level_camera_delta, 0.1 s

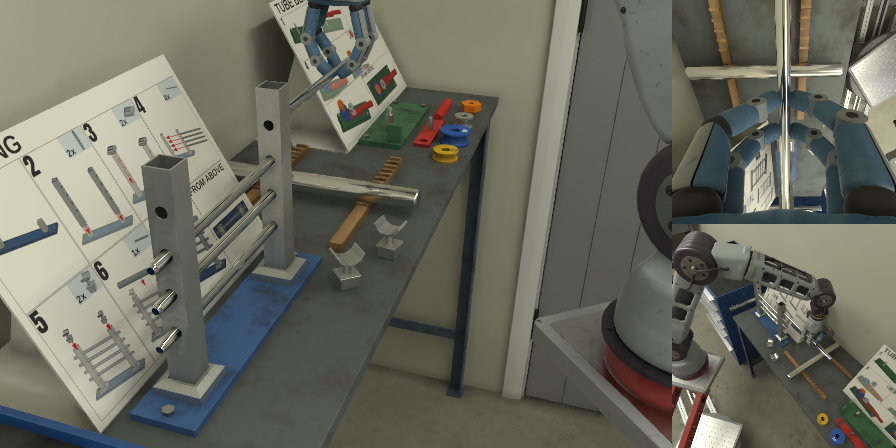R 4 308 1068, -1 100 0, 94 0 -33, 6, tips 19 -10 146, 18 12 146, -18 11 146, -18 -11 146. Base. Camera 539, 0 47 88, 100 0 0

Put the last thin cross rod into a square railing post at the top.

R496500490500500500494t500516493i500477489m500478489r500522488 B500500500
